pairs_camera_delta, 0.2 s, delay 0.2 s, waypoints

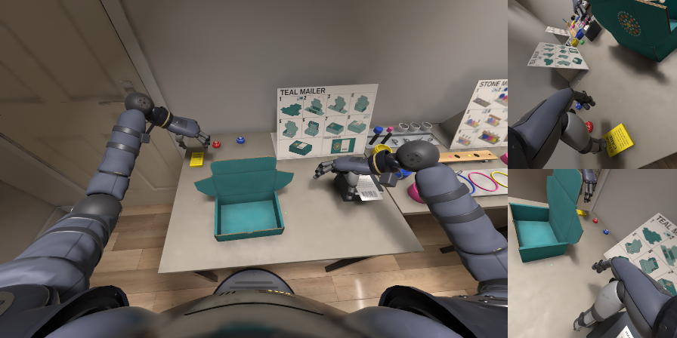R 260 54 560, -13 69 71, -71 -56 43, 96, tips 15 -12 123, 23 106 124, 7 106 125, -10 40 66, -22 39 60. L -232 -91 669, -1 45 89, -100 6 -4, 69, tips 15 -5 124, 24 -89 126, 7 -89 125, -10 -40 66, -21 -39 60. Base. Head 0 53. Camera 605, 0 -60 -80

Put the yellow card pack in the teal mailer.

R: position x=+0 y=+0 z=+0 rotation rx=+0.2 ry=+0.0 rz=+0.0 thumb thumb_x=+0 thumb_y=+0 thumb_z=+0 middle middle_x=+0 middle_y=+0 middle_z=+0 little little_x=+0 little_y=+0 little_z=+0 | L: position x=-25 y=+30 z=+65 rotation rx=+0.3 ry=-0.3 rz=-0.1 grip=-1 thumb thumb_x=+0 thumb_y=-1 thumb_z=+0 index index_x=+0 index_y=+1 index_z=+0 middle middle_x=+0 middle_y=+0 middle_z=+0 ring ring_x=+0 ring_y=+0 ring_z=+0 little little_x=+0 little_y=+0 little_z=+1 | base forward=+1 left=+0 turn_left=+0.0 | head pan=+0.1 tilt=+0.0
